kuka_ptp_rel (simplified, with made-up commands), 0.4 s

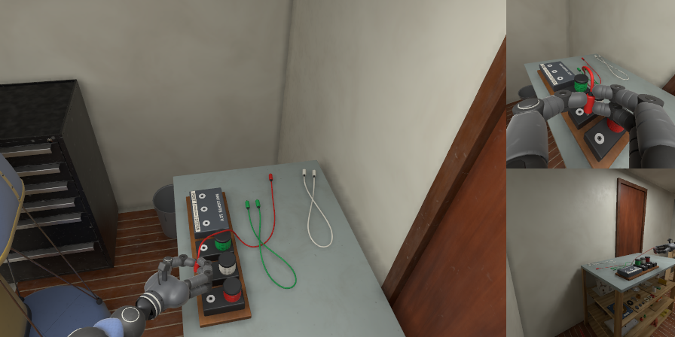R joints 83 89 -97 125 -10 7 163, 711 -346 184, 65 68 -34, 74 -67 8, 6, tips 0 -17 158, 15 11 159, -15 13 160. Torso joints 659. Base. Camera 690 -935 1056, 20 71 -67, 97 -24 3

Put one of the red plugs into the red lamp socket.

PTP_REL {A1 -9.12, A2 -1.04, A3 -6.82, A4 5.23, A5 28.81, A6 -20.53, A7 -8.18}
GRIP(0.0)
